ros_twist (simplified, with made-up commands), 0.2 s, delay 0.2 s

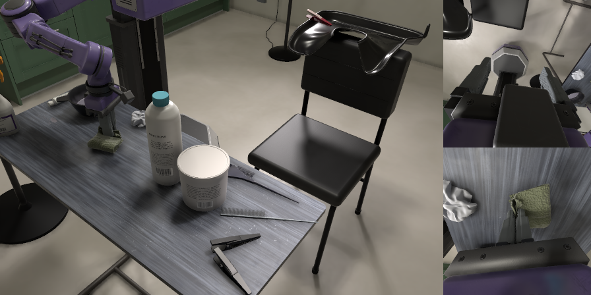R 369 -540 773, 0 0 -100, 33 -95 0, 6. L 529 -17 1045, 0 0 -100, 0 -100 0, 94. Camera 1165 -1053 1430, -48 61 -62, 78 62 1

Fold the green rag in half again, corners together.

right_twist: {linear: {x: -0.002, y: 0.003, z: 0.025}, angular: {x: 0.00, y: 0.00, z: 0.00}}
right_gripper: {position: 0.025}
left_twist: {linear: {x: 0.000, y: 0.000, z: 0.000}, angular: {x: 0.00, y: 0.00, z: 0.00}}
left_gripper: {position: 0.094}
